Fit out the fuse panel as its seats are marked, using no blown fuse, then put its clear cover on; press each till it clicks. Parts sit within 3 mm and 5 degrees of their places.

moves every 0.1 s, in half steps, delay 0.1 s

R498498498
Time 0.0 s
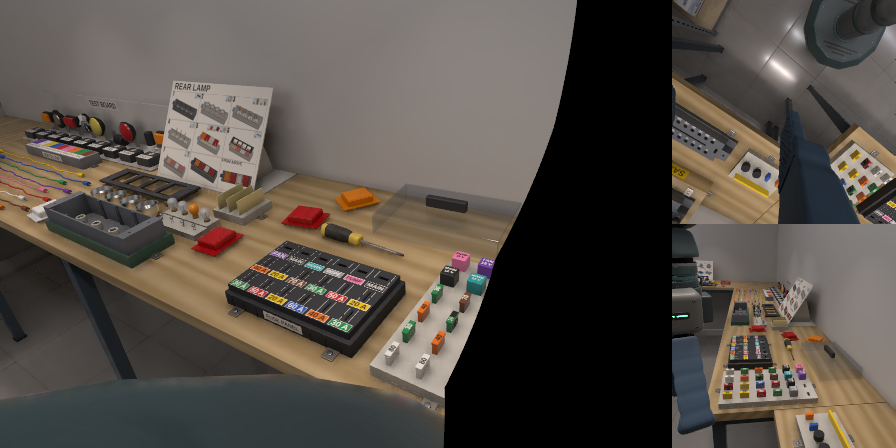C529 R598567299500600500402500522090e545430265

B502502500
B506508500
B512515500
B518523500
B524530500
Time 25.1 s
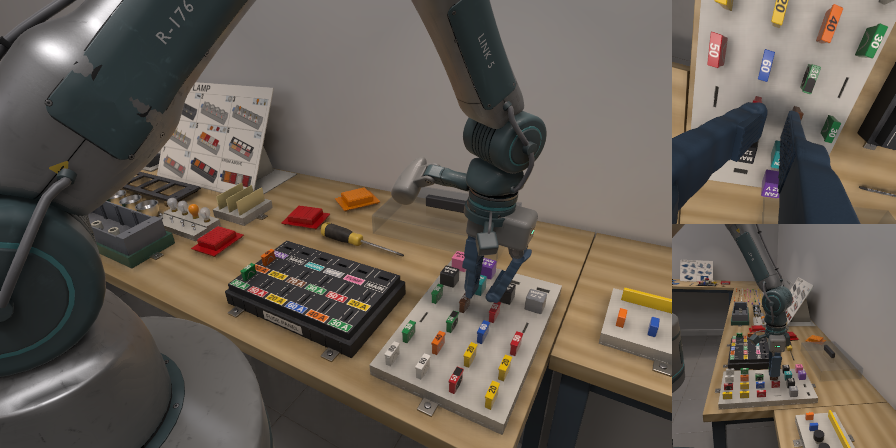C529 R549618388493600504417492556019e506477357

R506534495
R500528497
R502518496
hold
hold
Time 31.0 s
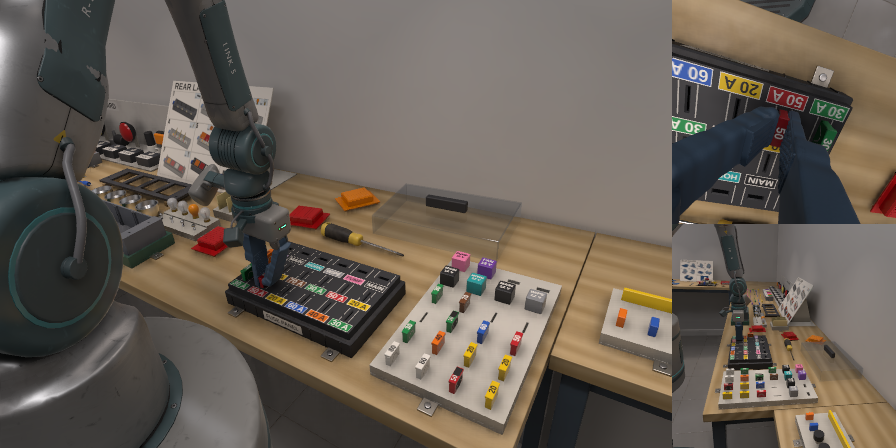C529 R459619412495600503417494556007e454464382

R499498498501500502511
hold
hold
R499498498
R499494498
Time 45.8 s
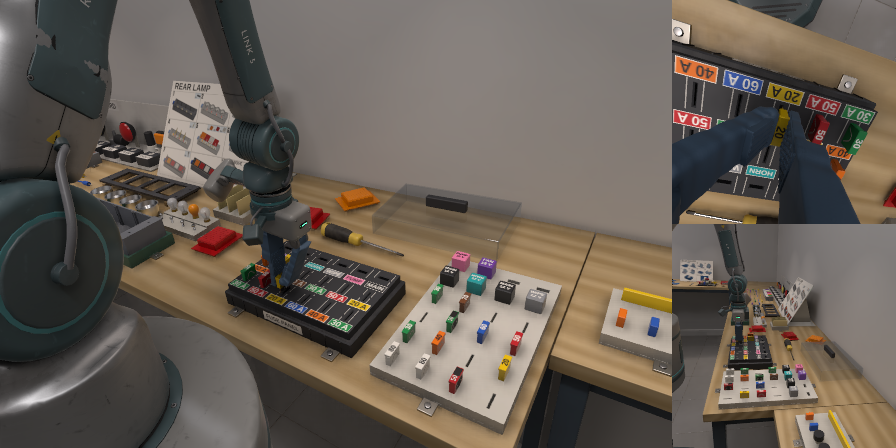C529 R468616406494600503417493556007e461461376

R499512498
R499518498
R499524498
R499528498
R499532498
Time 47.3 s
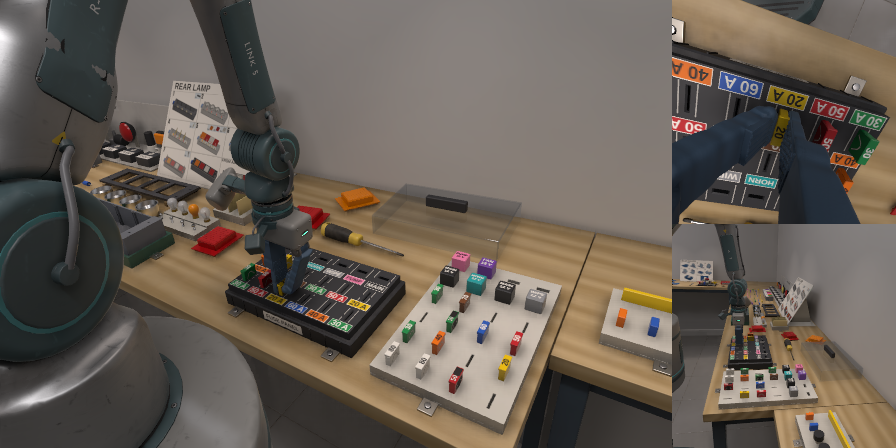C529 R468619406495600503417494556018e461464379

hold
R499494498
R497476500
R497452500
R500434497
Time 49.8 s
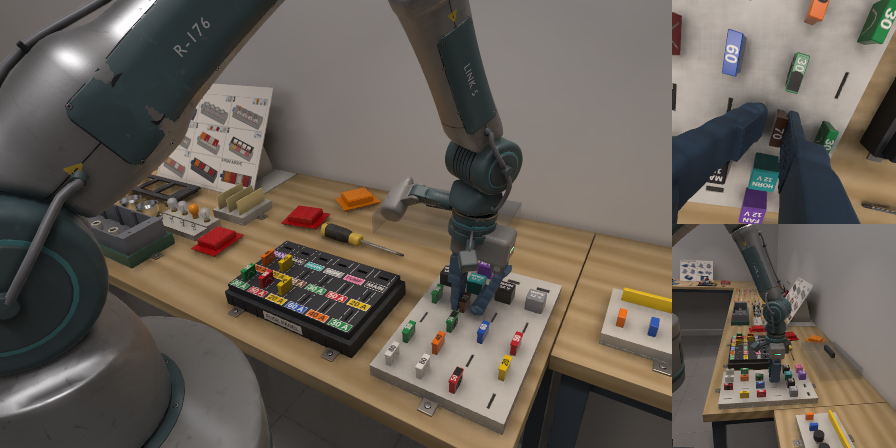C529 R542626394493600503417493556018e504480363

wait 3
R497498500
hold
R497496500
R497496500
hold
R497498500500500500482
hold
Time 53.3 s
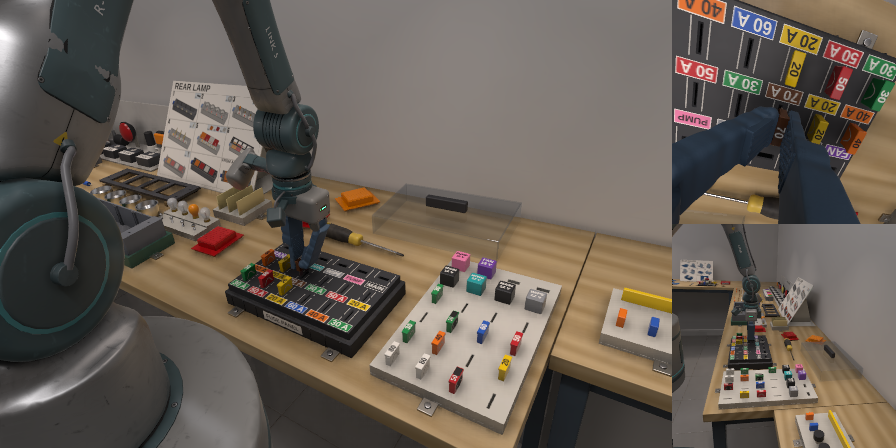C529 R475615417495600503417494556007e463464379

hold
R499500498
R500504500
R500510500
R500514497
R500518497
R499522498
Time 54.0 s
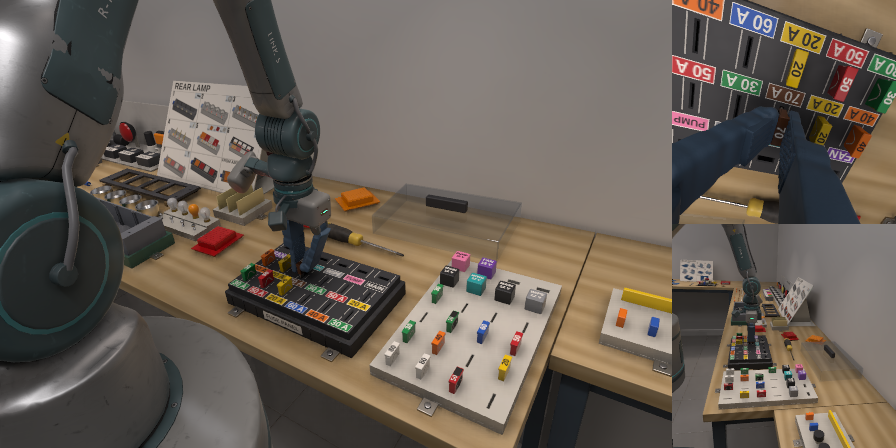C529 R475618417495600503417494556007e464466381

R499528498
R499530498
R499530498
R497528500
R497514500
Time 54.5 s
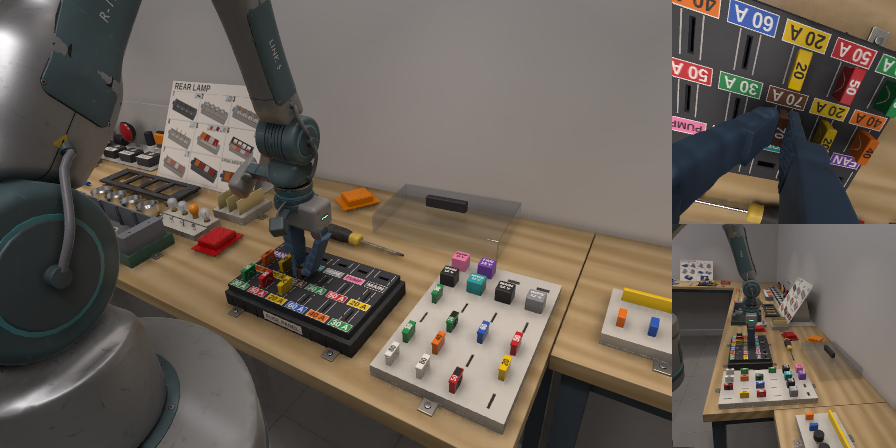C529 R476620417496600502417495556007e464468382

R497500500
R497496500
hold
hold
R497496500501500502511
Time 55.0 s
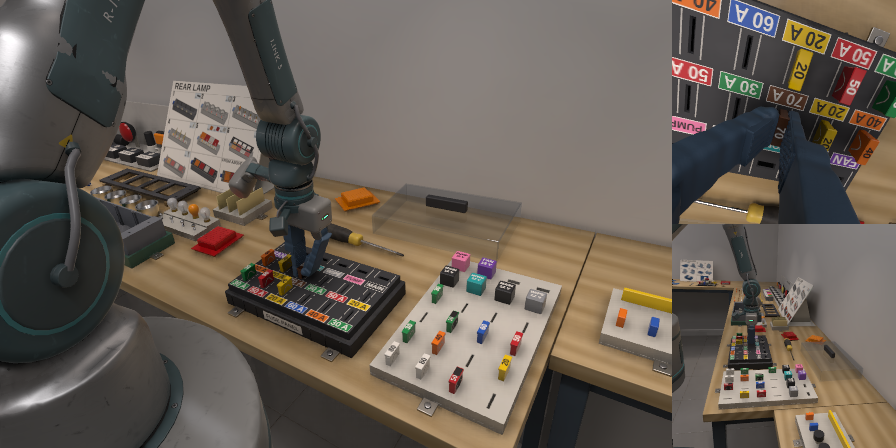C529 R476620417495600502417495556007e464467382

hold
hold
hold
R498486497
R496468498
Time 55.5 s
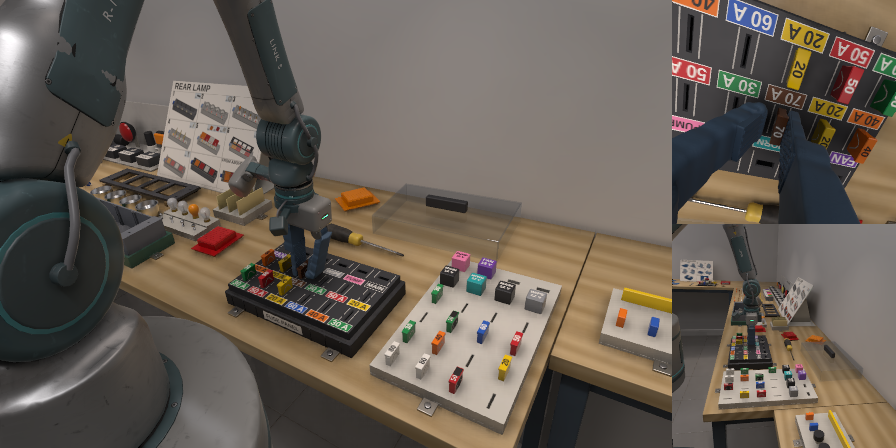C529 R475619417495600503417494556018e464466381

R499450498
R504436495
R525440484
R553456468
R581480452
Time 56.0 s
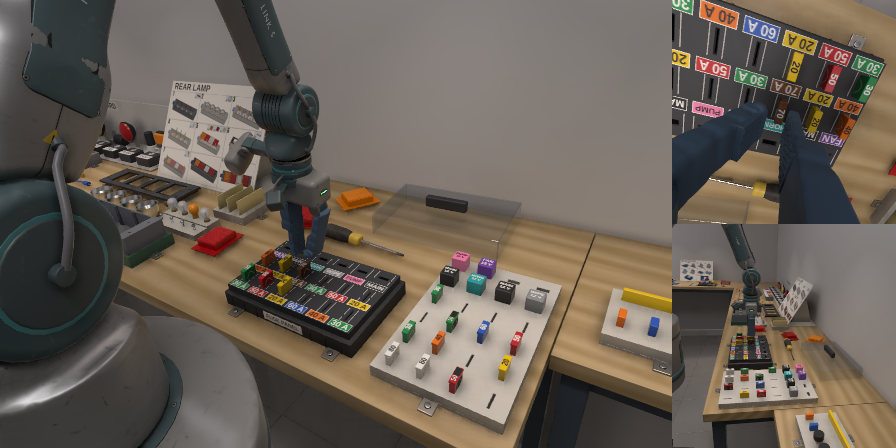C529 R479606415495600503417494556018e463457370

R598498441
R606510435500500500500
R608514434
R608514434
R608514433
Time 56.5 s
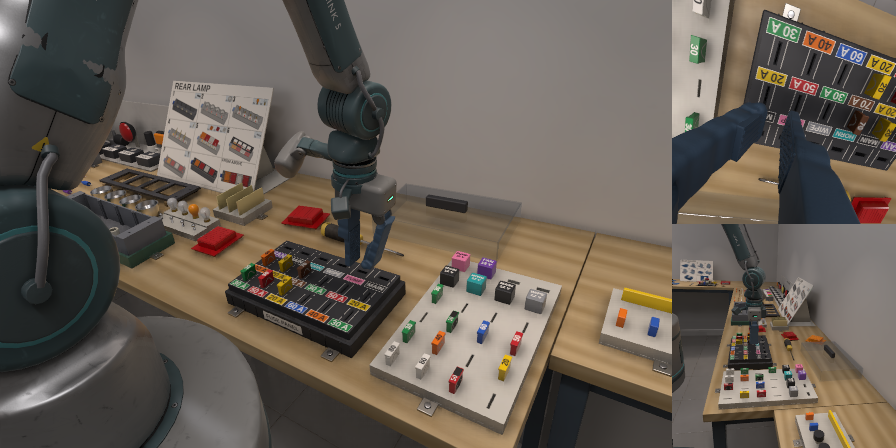C529 R506607399493600504417492556018e480460361

R608514433
R608514433
R601516438
R589522445
R571532458
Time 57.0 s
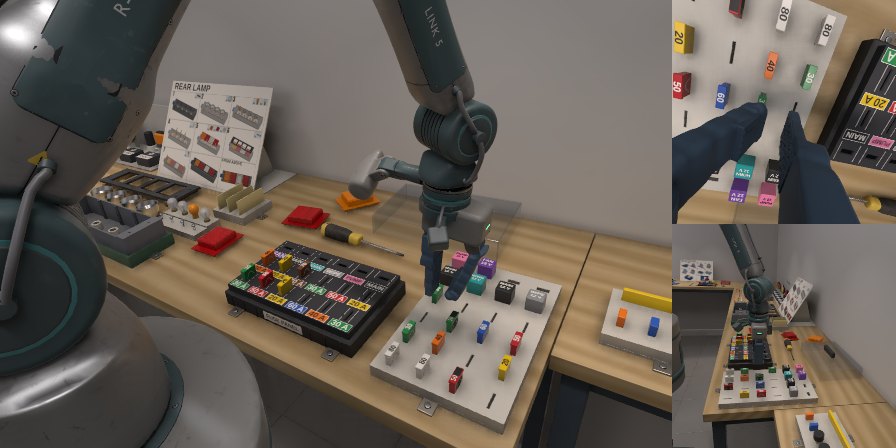C529 R534611382493600504417492556018e497466352

R547540472
R522544486
R506542495
R500534497
R500526497502500499500
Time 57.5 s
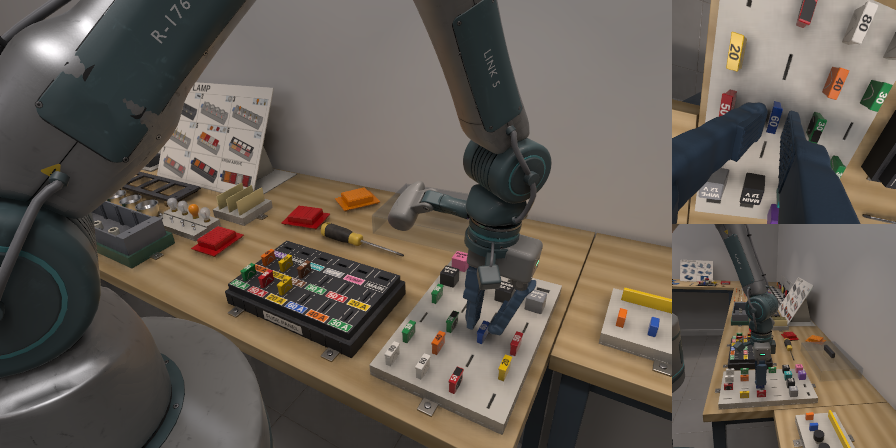C529 R543622377494600503417493556018e506475353

R502516496
R499506496
hold
hold
hold
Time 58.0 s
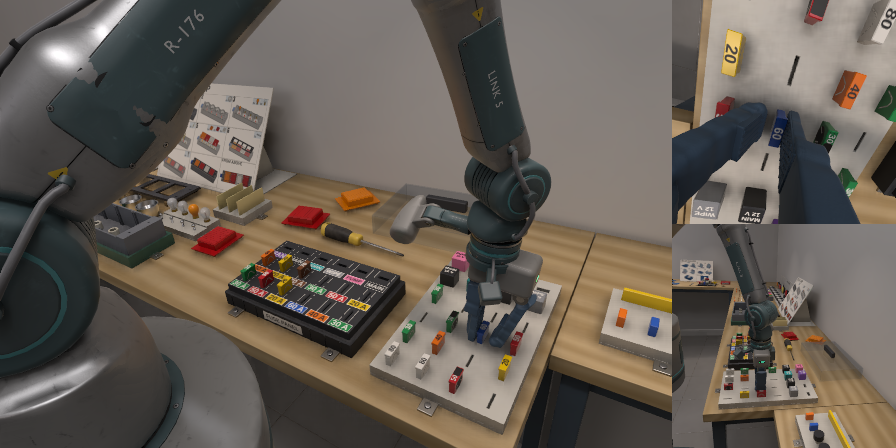C529 R544625376494600504417493556018e508477353

R499498498500500500482
hold
hold
R497496500
hold
hold
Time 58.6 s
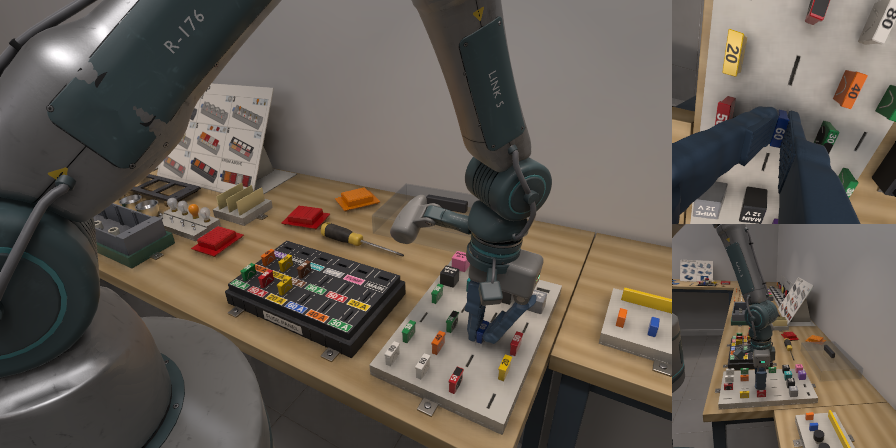C529 R544625376494600504417493556008e508477353

R496486498
R494466499
R479450506
R455444514
R427454523
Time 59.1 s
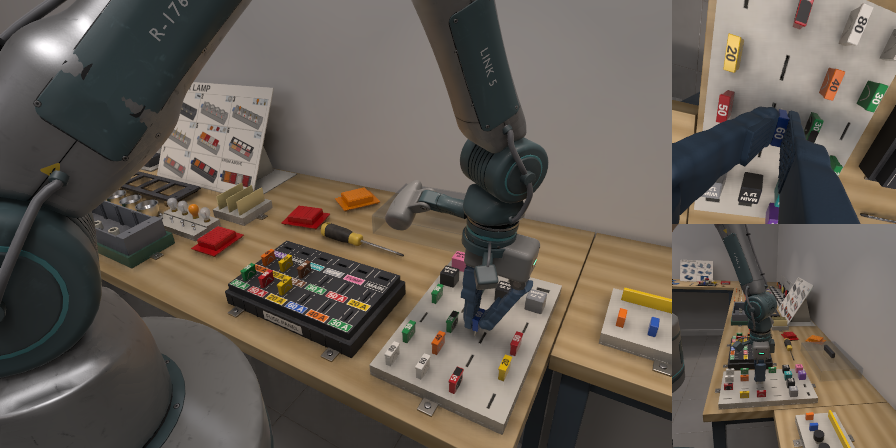C529 R540617378494600504417493556007e501470352

R397472533
R380486540500500500500
R374494542
R371496541500500500500
R373496540
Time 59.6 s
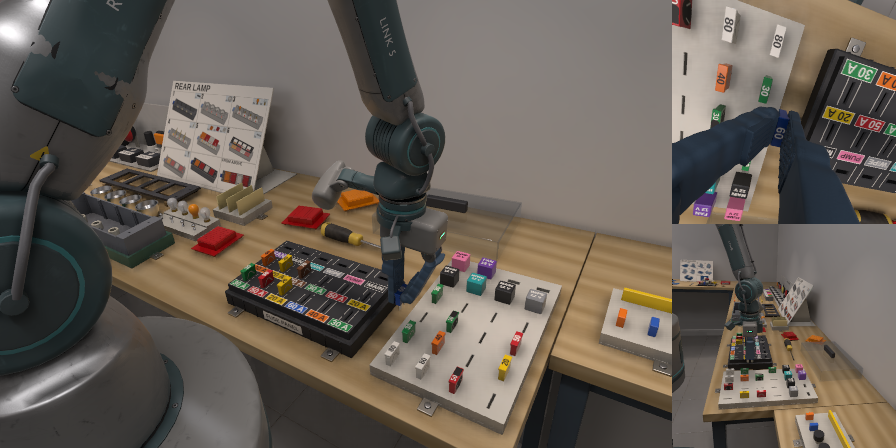C529 R509613388495600503417495556007e484461360

R377496539
R386498537
R402500532
R420502526
R443506520
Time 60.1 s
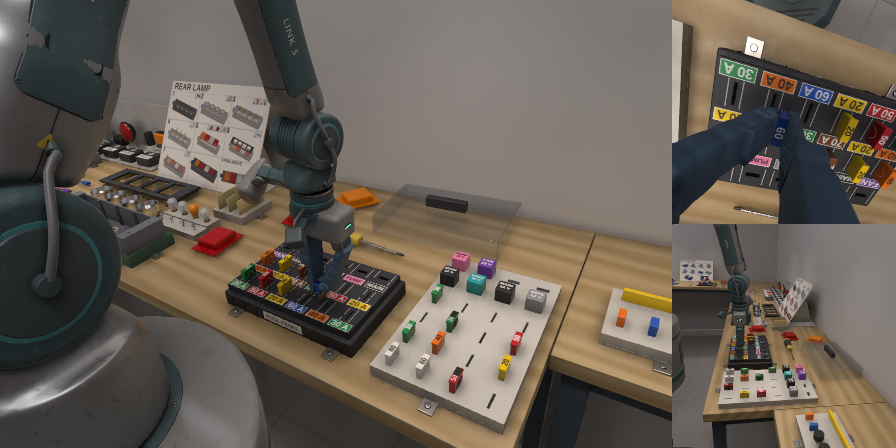C529 R481613398496600503417495556007e468459369

R466510511500500500500
R485510503
hold
hold
R499498498
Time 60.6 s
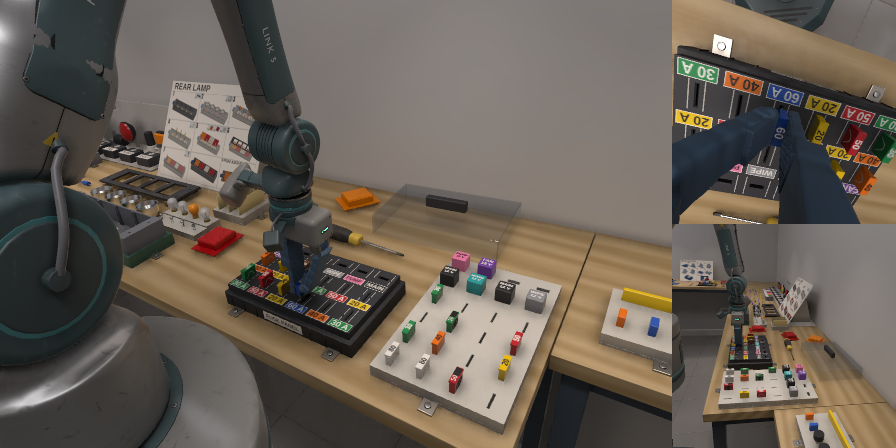C529 R477615399496600503417495556007e466460372

hold
R499500498
R500504500
R500508500
R499512498
R498514497
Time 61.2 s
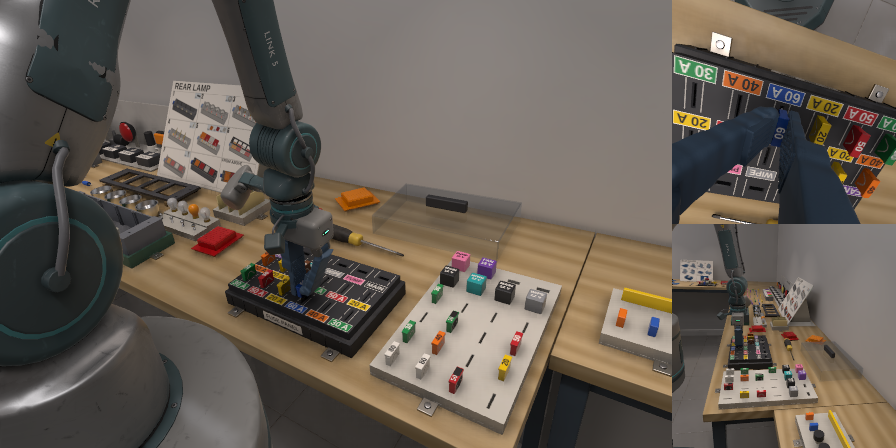C529 R477617400496600503417495556007e467461374

R499520498
R499526498
R499530498
R499530498
hold
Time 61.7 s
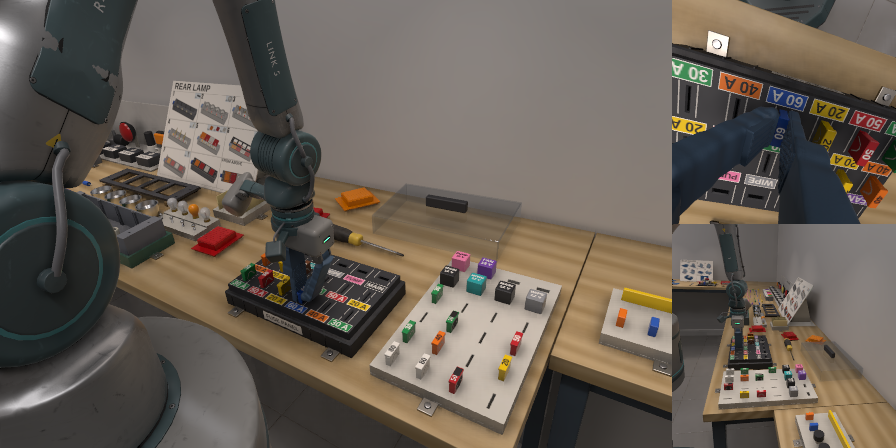C529 R477620400496600503417495556007e468463376

R497522500
R497506500
R497498500
hold
hold
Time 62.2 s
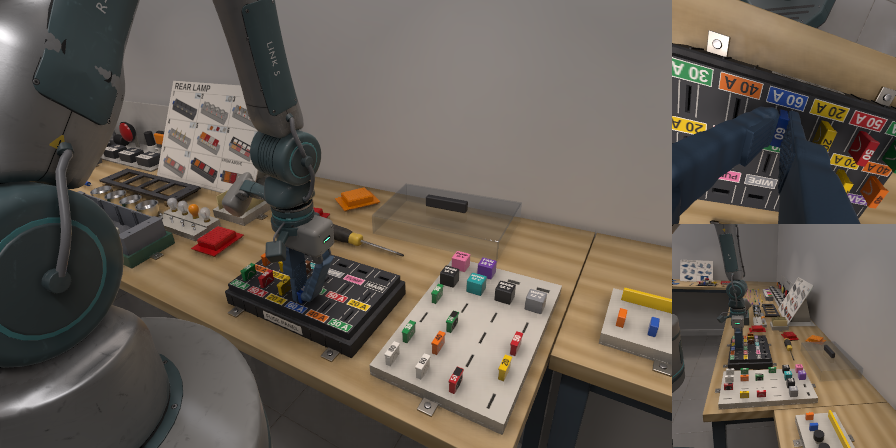C529 R477619400496600503417495556007e467463375

R497498500500500503511
hold
hold
R496498498500500500500
hold
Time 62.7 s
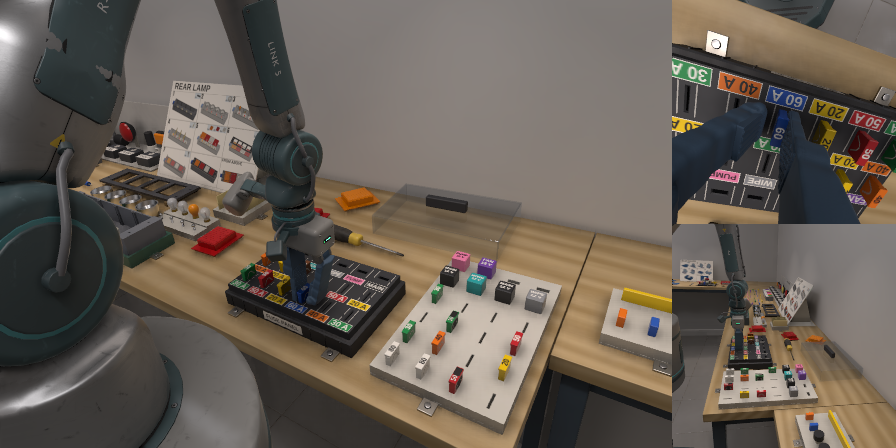C529 R477620400495600502417495556018e468463375

hold
R499494498
R497478500
R497460500
R502448499
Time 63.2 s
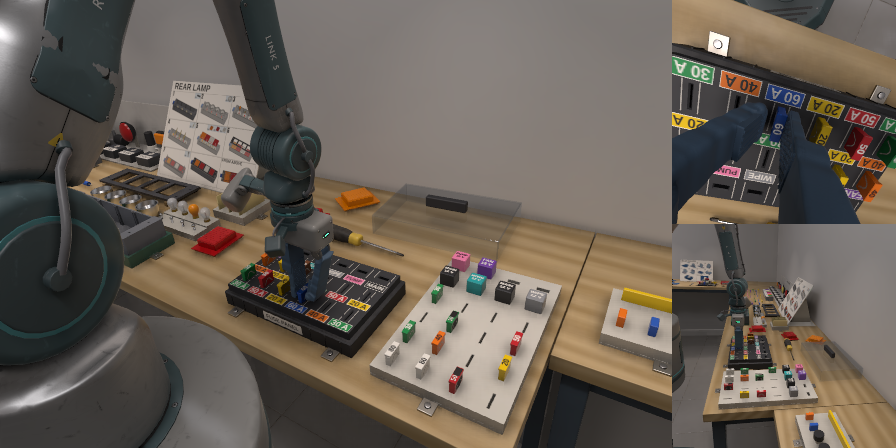C529 R476615400495600503417495556018e466460372

R514446499501500502500
R546462501
R577484500
R602508504
R616522501
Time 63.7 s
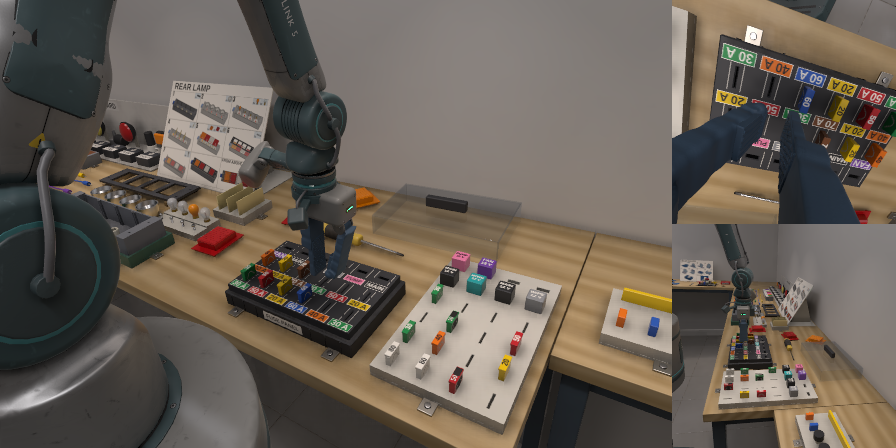C529 R492608400494600503417493556018e472458365

R620526500
R618526501
R608526501
R596526501502500499500
R577524499
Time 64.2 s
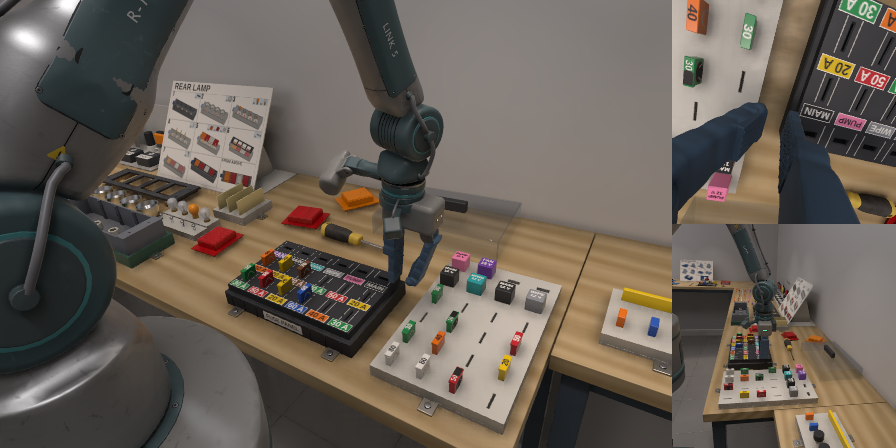C529 R522616401493600503417492556018e491469366

R558522501
R533526500
R513530500
R503528498
R502520496
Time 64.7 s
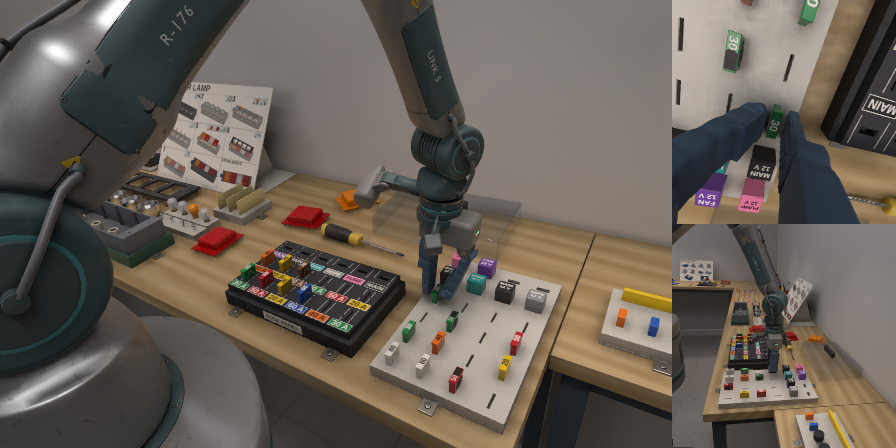C529 R531624401494600503417493556018e498477368

R500510497
hold
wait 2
R498498497500500500482
hold
hold
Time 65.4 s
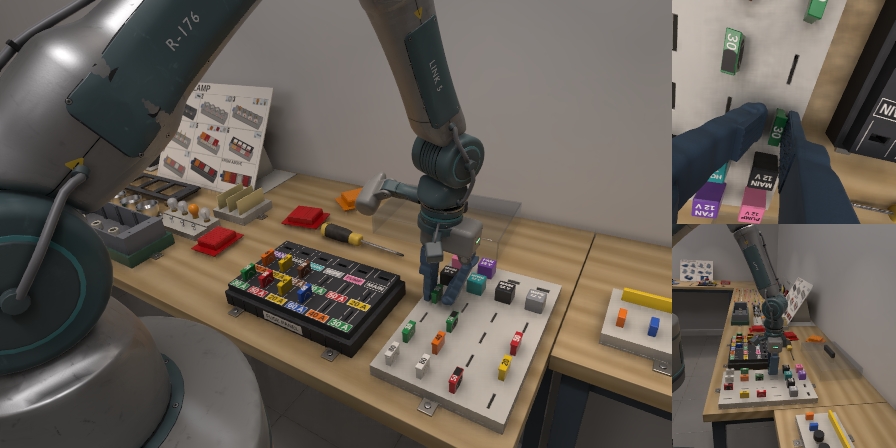C529 R532625401494600504417493556018e499478368

hold
hold
hold
R496486501
R496468501
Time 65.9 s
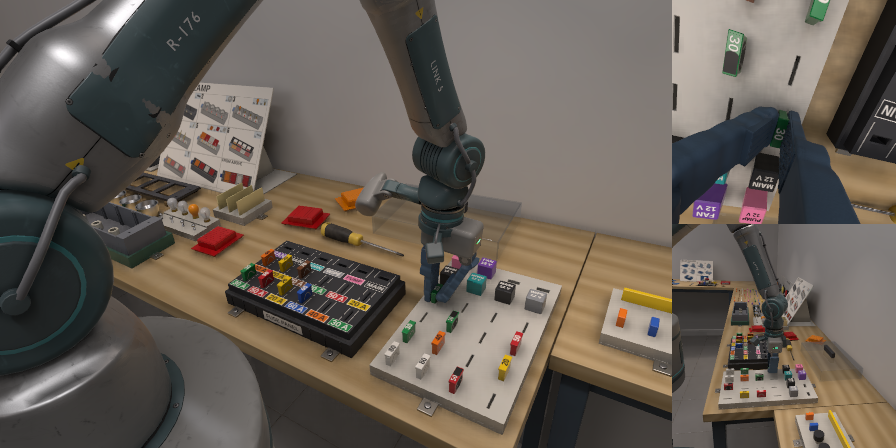C529 R532625400494600503417493556008e499477368

R482456503
R462454506
R436460511
R409470519
R390482523
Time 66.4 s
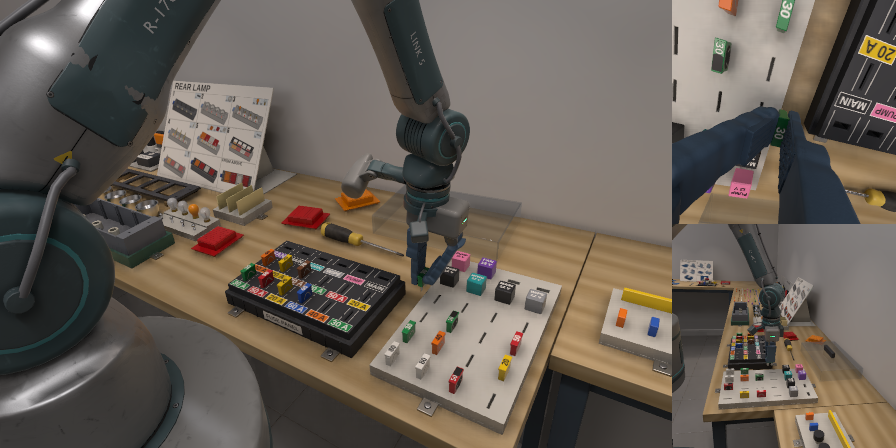C529 R522615403494600504417493556007e488468367

R382488523500500500500
R388490521500500500500
R399492518500500500500
R415496516
R432500513
